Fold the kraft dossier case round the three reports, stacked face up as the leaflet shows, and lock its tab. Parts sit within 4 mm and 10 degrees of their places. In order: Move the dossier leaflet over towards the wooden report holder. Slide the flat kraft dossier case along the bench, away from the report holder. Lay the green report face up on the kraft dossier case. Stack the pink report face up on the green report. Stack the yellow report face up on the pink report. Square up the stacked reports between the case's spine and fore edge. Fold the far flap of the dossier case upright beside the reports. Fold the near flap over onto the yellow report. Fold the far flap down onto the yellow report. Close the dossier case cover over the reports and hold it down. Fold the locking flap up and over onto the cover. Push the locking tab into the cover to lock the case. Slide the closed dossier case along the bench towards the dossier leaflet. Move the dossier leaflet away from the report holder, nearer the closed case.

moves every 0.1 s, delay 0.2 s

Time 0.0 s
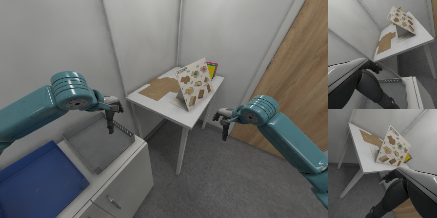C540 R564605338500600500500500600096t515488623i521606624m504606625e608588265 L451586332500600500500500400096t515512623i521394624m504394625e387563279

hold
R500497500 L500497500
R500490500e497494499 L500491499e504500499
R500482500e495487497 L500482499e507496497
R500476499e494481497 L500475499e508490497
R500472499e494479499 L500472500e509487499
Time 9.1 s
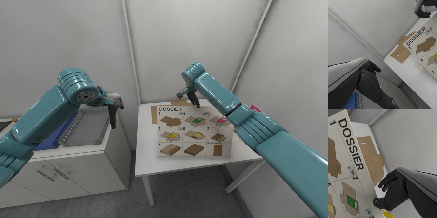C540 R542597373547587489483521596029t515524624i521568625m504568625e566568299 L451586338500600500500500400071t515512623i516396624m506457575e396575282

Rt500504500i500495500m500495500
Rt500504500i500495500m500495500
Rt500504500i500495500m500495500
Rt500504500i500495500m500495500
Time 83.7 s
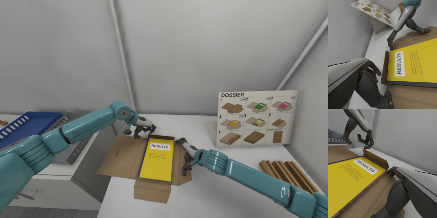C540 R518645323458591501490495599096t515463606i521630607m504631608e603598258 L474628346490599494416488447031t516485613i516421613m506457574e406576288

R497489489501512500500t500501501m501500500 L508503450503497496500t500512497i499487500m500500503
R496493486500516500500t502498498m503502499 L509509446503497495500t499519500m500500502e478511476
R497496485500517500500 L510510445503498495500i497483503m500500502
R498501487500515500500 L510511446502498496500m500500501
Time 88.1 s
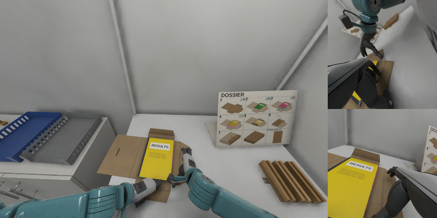C540 R514642310464591522539494592096t514464607i521630607m503630608e588612245 L485645284507600505421509439030t516484607i516422608m506457574e390596254

R500511500 L500495501
R500509500 L500492502
R500508500 L500489505t499499499
Rt499500500 L501488508
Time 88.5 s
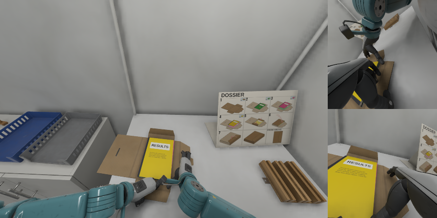C540 R513645309466591526548493587096t516464606i521630607m504630608e582615243 L485644284507600505421509439031t516485607i516422608m506457574e390596254

L501488511
L502489512
Rt497501501 L503491514t498498499
Rt496501501 L503494514
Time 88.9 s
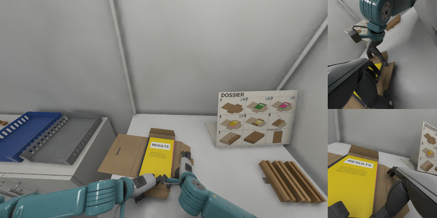C540 R513645309466591525548494588096t517463605i521630607m504631608e583615243 L485640286507600505421509439031t516485607i516422608m506457574e390594257

L502497511
Rt496501501 Lt499498499
Rm500499501
Rt495502502
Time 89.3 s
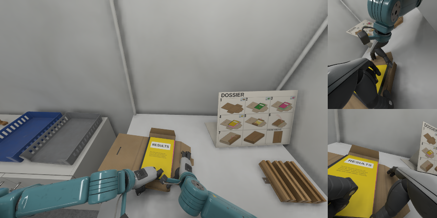C540 R513646309466591525548494587096t517463606i521630607m504631608e583615243 L486637291507600505421509439030t516484607i516422608m506457574e391593260

hold
hold
R500503500502501499500t494502501 L498506499500502500500
R500500501502503499500 L496512497500503500500
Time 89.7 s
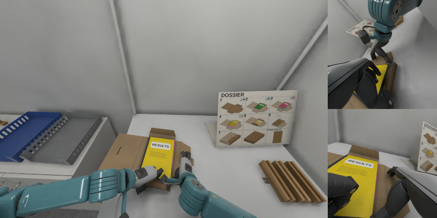C540 R513645309466591525548494587096t517463606i521630607m504631608e582615243 L486637291507600505421509439029t515483607i516422608m506457574e391593260

R500497502 L495516495500503500500t499500500
R501493502 L497514494
R505490503501494499500 L499508496t500501500
R509491505500487500500t501500501e526488509 L500503498
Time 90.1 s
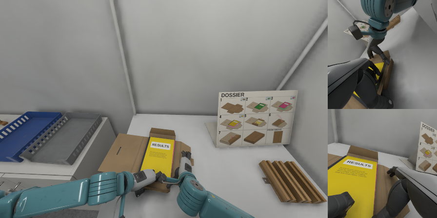C540 R513644310467591526551494586096t512464606i521630607m504630609e581615243 L484641290507600505419509441029t515483607i516422608m506457574e390593258

R512499512499483500500t503499500e533483513
R512508519499482500500t504499500e531481514 Lt500501500
R508512515499488501500t503499499 L500499501
R504512507500495501500 L500498502500499500500
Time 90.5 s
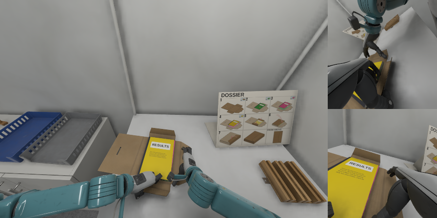C540 R516643313463591519534494594096t513464607i521630607m504630609e589611246 L484643289507600505419509442030t516484607i516422608m506457574e390594257

R501508501 L500496504500498500500
L500494505500497500500
Rt498501501m499500500 L501491511500496500500
L502489517500495500500
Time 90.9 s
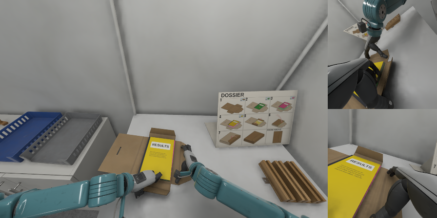C540 R518646316460590516527494596096t517463606i521630607m505631608e595608249 L484642290507600505420509440030t516484607i516422608m506457574e390594257

Rt497501501 L502488519500493500500
L502488520500492500500
Rt496501501 L501492519500492500500
Rm498499501 L501497519500492500500t499499499e507500509
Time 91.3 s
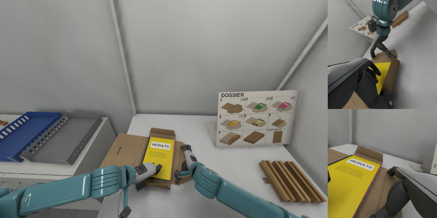C540 R518646316460590516527495596096t517463606i521630607m505631608e595608248 L485637296507600506426509433031t516485607i516422608m506457574e392594260

L501501518500493500500
Rt496501501 L501505516500495500500
Rt495501501 L501507514500497500500
L501509511t499499500
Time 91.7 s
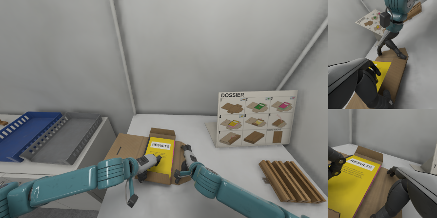C540 R518646316460590516527495596096t517463606i521630607m505631608e595608249 L485636303506600506434509426030t516484607i516422608m506457574e395594263

R500503500 L501510508
R500499500 L501510505
R498488504500499500500t495501501m498498502 Lt500501500
R496475510500498502500m499499501 L500505500t501502500
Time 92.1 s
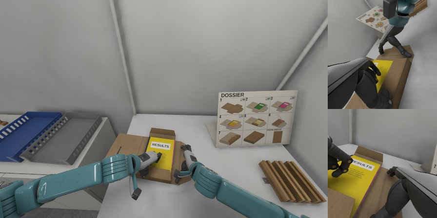C540 R517645316460591516527495596096t516463606i521630607m504631608e595608249 L486638308506600507435509425028t515482606i516422608m506457574e397595264

R492469520500496505500t500500499m501500500 Lt501503500
R489471528499494507500t503500499m501501499e500488527
R487477535498492509500
R485482538497491510500t502500500 Lt502504501
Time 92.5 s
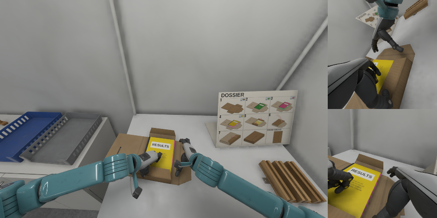C540 R516637320457589514524496597096t512464607i521630607m503630609e594606253 L486639308506600507435509425028t515482606i516422608m506457574e397595265

R485488539498491510500
R486493536498492509500
R491503524499495507500
R496513510
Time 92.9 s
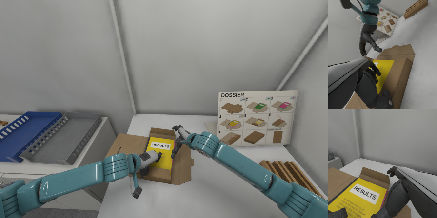C540 R508629337443582503510503599096t515464606i521630607m504630608e592601265 L486639308506600507435509425029t516483607i516422608m506457574e397595265

R499515501
R500509500
R500504500 Lt502503500
hold
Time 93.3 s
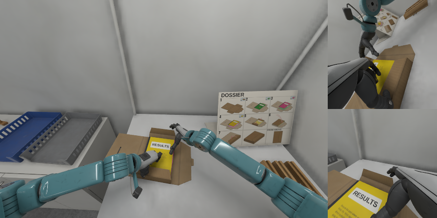C540 R506633341439580501507504600096t515464606i521630607m504631608e590600268 L486639308506600507435509425030t516484607i516422608m506457574e397595265

hold
hold
hold
R499499492 L499504497
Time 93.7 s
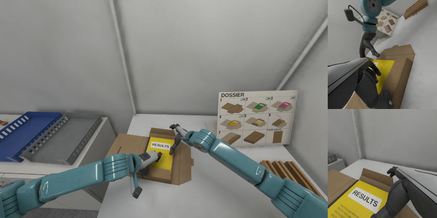C540 R506633341440580501507504600096t515464606i521630607m504631608e589601268 L486639308506600507435509425030t516484607i516422608m506457574e397595265

R498497483
R496496478502501502500 L499504496
R495496478503502503500e506507484 L499504496
R495501478503502504500 L499504496t501503499
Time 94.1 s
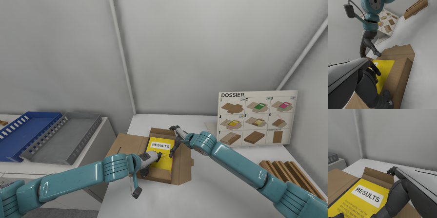C540 R506632336439579502507503600096t515464606i521630607m504631608e590601266 L486639308506600507435509425030t516484607i516422608m506457574e397595265

R496505480503501504500 L499504496
R496509483503501504500 L499505496
R496511486503502504500m500498501 L499505496t500502499
R497512488503502504500
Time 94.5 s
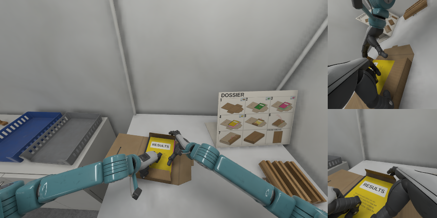C540 R504633328435576507510499600096t515464606i521630607m504632607e592605258 L486639308506600507435509425031t516485607i516422608m506457574e397595264

R498513490503501504500m500497502 L499504497
R498510492502501503500 Lt501502499
R498506494501501502500m499496502
R498503497m498496502 Lt501501499
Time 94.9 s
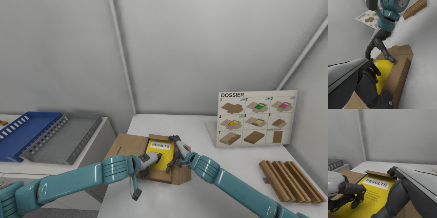C540 R503637324431572513512494599096t515464606i521630607m506632607e591609250 L486639307506600507435509425031t516485607i516422608m506457574e397595264

R499502499500500500500
Rm498496502
Rm498496502
hold
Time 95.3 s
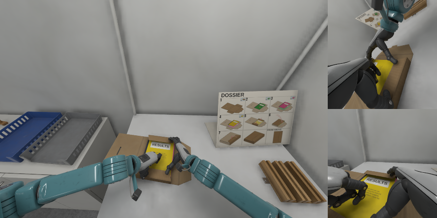C540 R503638323431571515513492599096t515464606i521630607m505631607e591610247 L486639307506600507435509425030t516484607i516422608m506457574e397595264

Rt500499500m498496502
hold
Rm498497502
hold
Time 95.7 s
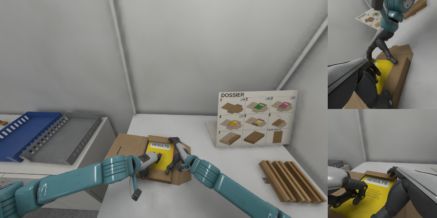C540 R503638323431571515513492599096t515464606i521630607m505630608e591610246 L486639307506600507435509425030t516484607i516422608m506457574e397595264

Rm498498502
R499502501498500500500
R500502502496500501500 Lt501502500
R500502503495499501500
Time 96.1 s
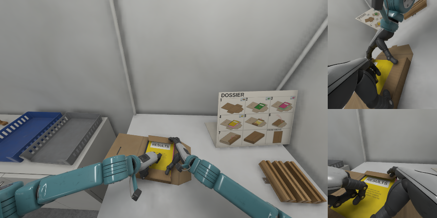C540 R503637323431571515513492599096t515463606i521630607m504630609e591610246 L486639307506600507435509425030t516484607i516422608m506457574e397595264

R501503504495499500500
R500503505495500500500m498499501
R500504504m498500500
R500504504m497501500
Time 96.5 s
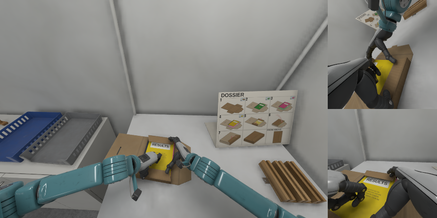C540 R503637323430571511513496599096t515463606i521630607m505628609e591610249 L486639307506600507435509425030t516484607i516422608m506457574e397595264

hold
R500502501m497501500 Lt500502500
R500501499500499500500
R500501498502500500500m497501500
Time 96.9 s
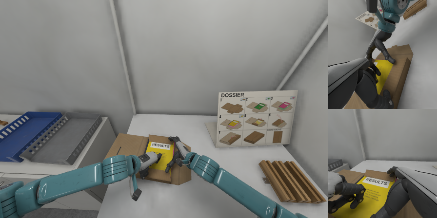C540 R503638324430571511513498599096t515463606i521630607m504629609e591609250 L486639307506600507435509425030t516484607i516422608m506457574e397595264

R500502498503500499500m497500500
R500502499502500499500
R500501500501500500500m497499500
Rt499501500
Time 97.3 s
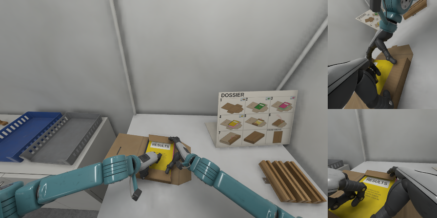C540 R503638323431571514513493599096t515463606i521630607m504631608e591610248 L486639307506600507435509425030t516484607i516422608m506457574e397595264

Rt500501500
Rm498498500
L498502498
L496494500500501500500
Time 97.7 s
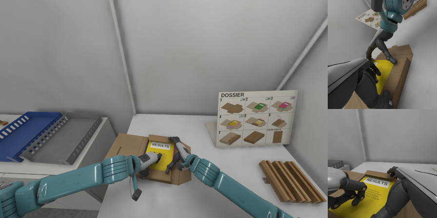C540 R503638323431571514512492599096t515464606i521630607m504632608e591610247 L486639307506600507435509425031t516485607i516422608m506457574e397595264

Rm498498501 L490486503501502499500
R500502500m498497502 L475487511502505497500t500499500
Rt499500500 L460495517503508496500
L452500521503509496500
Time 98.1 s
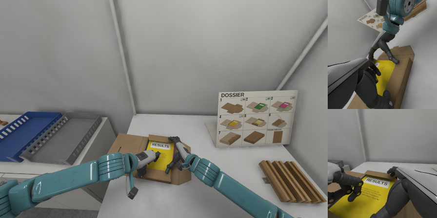C540 R503638323431571514512493599096t516464606i521630607m504631607e591610247 L483635308507599507433510426031t516485607i516422608m506457574e395593264

L452501522503510495500
L454501522503510495500
Rm499498502 L455501521504509495500
Rt499500501 L459501519503507495500
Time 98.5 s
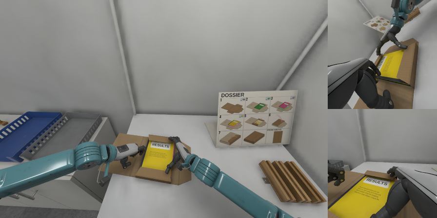C540 R503638323431571514513493599096t516464606i521630607m504631608e591610247 L466635315513599510426517435030t516484607i516422608m506457574e380580259

L463501518503506496500
L466501517503506497500e496499493
Rt498500500 L463502518503507497500e500512489
L457502519503509495500
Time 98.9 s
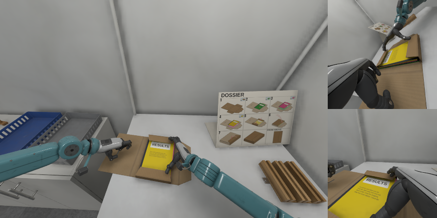C540 R503638323431571514513493599096t516463606i521630607m504630608e591610247 L449635324521597513421525444030t516484607i516422608m506457574e373568257

L458506519504509494500
L464514517504508494500
Rt498501500 L476522511504505495500
L487527505503502496500
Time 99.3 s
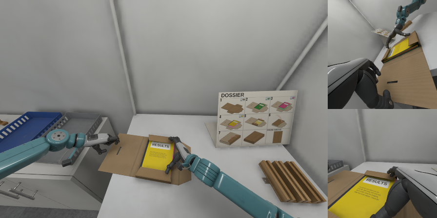C540 R503638324431571514513493599096t516463606i521630607m504631608e591610247 L432636332529595514417532455030t516484607i516422608m506457574e375574254

L499525500502500497500
L507519499501500498500
Rm499497501 L513510498501500499500
L515503498
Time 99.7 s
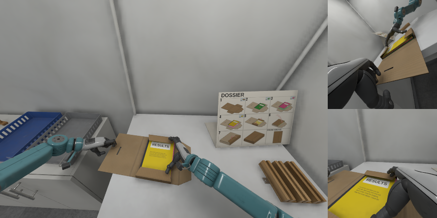C540 R503638323431571514513493599096t515464606i521630607m504631608e591610247 L427647334537592517418540460030t516484607i516422608m506457574e380583256

L517499497
L517498497
L514492498499500501500e494491501
L509483499498500503500e490484502
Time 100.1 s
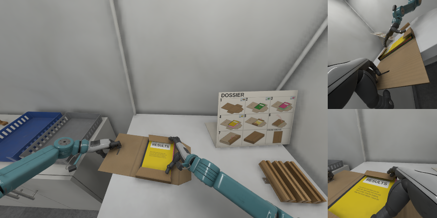C540 R503638323431571514513493599096t515464606i521630607m504630608e591610247 L433648333537591518418541460030t516484607i516422608m506457574e381585255

Rm499498501 L506469500498500503500e487477501
L509457499499500502500
L516450498498500504500
Rm499499501 L523449497497500506500
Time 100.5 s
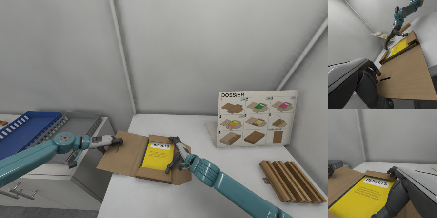C540 R503638323431571514513493599096t515464606i521630607m504630608e591610247 L437638333534593516417537459031t516485607i516422608m506457574e378579256

L529452496496500508500t500499499
L535457495496500508500
L541463494495500508500
L546469493495500508500
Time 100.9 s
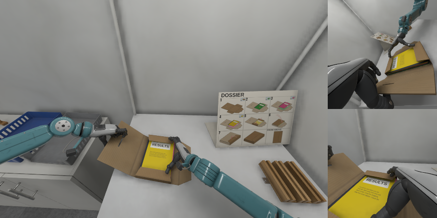C540 R503638323431571514513493599096t515464606i521630607m504630608e591610247 L447618331524596512413527458030t516484607i516422608m506457574e374567258

L550476493496499508500
L553483492496499508500e527496538
L555490492496500507500e534498540
L556496492496500506500e539501538
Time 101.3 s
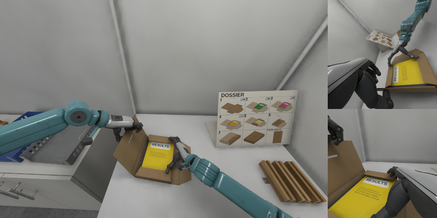C540 R503638323431571514513493599096t515464606i521630607m504631608e591610247 L466606328513599507411514457029t516483607i516422608m506457574e379563270

L553503492t500501500e538506531
L548509492500500500500
Rt499500501 L542515493501500498500t501501500
L536520494501500497500
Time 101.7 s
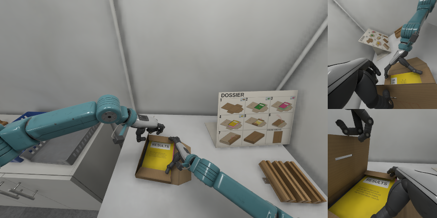C540 R503638323431571514513493599096t515464606i521630607m504631608e591610247 L488606324506600502410506457030t516484607i516422608m506457574e395563286

R499501500 L530523495501500497500
R499500500t499500500m498498502 L524524495501500498500
R504497499 L516520497502500497500
R510494498 L509514498502500496500
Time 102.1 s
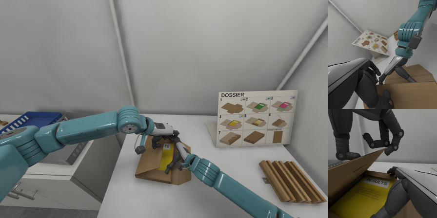C540 R503638323431571514513493599096t515464607i521630607m504631608e591610247 L503614322509600504410509457030t516484607i516422608m506457574e406570290

R521494495e522489497 L505513499502499495500
R532493493m499499500 L504517499503500495500
R539493487m501501499 L503521500504500494500
R541492480t500500499 L501523500504500492500t499500500
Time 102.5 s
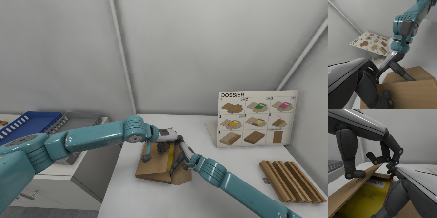C540 R509635322431571514513493599096t515463607i521630607m503629610e595608246 L507620321514599506411516457030t516484607i516422608m506457574e409576289

R537492473m501501499 L497523500504500492500
R531493470t501500500 L494522500503500494500
R519496478 L495515500502500496500
R508498491
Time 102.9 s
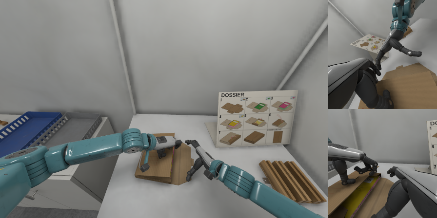C540 R525632313431571514513493599096t515463606i521630607m504630609e611599238 L507630321524596512413527458030t516484607i516422608m506457574e406583283

hold
hold
hold
hold
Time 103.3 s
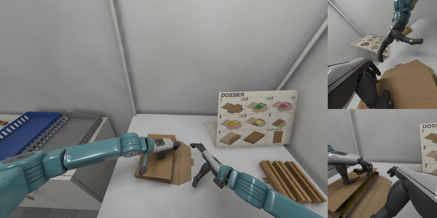C540 R529631309431571514513493599096t515464606i521630607m504630608e616595232 L506632321527596513414530459030t516484607i516422608m506457574e405586281

Rt500504504i498495505m500488504
Rt501511510i496487511m500449504
Rt502517513i495482513m501424483
Rt501519512i496481512m503434463 Lt501501500
Rt502514507m500466467
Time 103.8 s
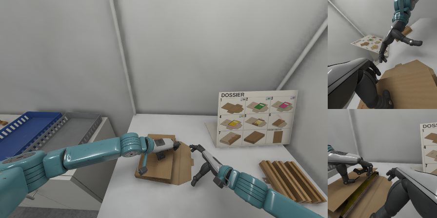C540 R528631309431571514513493599096t515468611i519625612m504610614e616595232 L506632321527596513414529459030t516484607i516422608m506457574e405585281

Rt500508504m500490483
Rt498503501m501497492
hold
R500501501501498498500t499509501i500496501 L498501499500500501500
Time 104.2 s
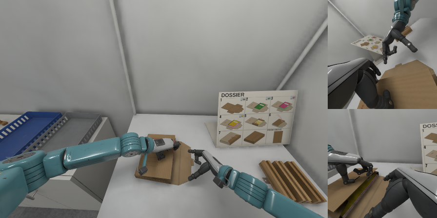C540 R528631309431571514513493599073t517487623i515605624m505545578e616595232 L506632321527596513414529459030t516484607i516422608m506457574e405585281

R501502504502494494500t500512501i500491501 L495503498499500502500
R503502508503490490500t500511501i500487501 L490505495498500503500
R503502509503488489500t500509499i500490499 L485505491
R503502509503488488500t500510494i500491491 L481504487
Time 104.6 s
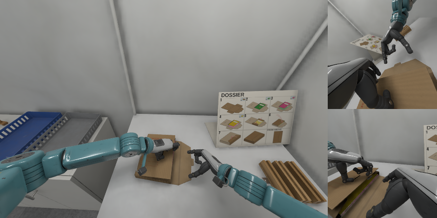C540 R529632310434574511507491599058t516497624i515597626m506544574e616594234 L505633321525596512413527458030t516484607i516422608m506457574e404585281

R503503508503489488500t500512485i500489483 L479504484e479497486
R503502508503489488500t500511484i500491484 L478504483e479496485
R502502509503488489500t500508497i500496499 L479504483t499500500e480496484
R502503509503488489500t499500498i500501499 L482504485e483497485
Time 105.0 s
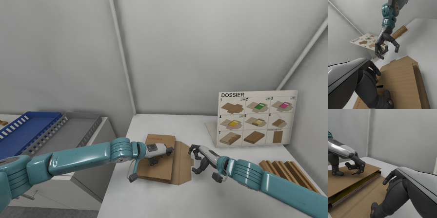C540 R531633313446584505488486598035t516512615i516580613m506544574e619588244 L497634315523597511413526458030t516484607i516422608m506457574e398584277

R503503508503489489500t500503499i501496498 L485504487e486498488
R502502508503489488500t500511495i502487493m500500497 L489503491
R502503508503488488500t501519494i503482493 L495503495
R502503508503488489500t500497497i499505499m500500501 L498504498t501501500
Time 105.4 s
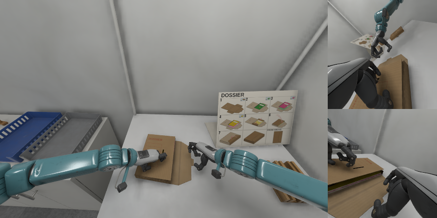C540 R532635317460592501469486594028t516517610i516576609m506544574e619584251 L490636309524597511413526458029t515483607i516422608m506457574e391583271

R502503508503489489500t500490499
R502503508503489489500i498512502e496491517 L500503500
R501504508503488488500
R502506507503489489500
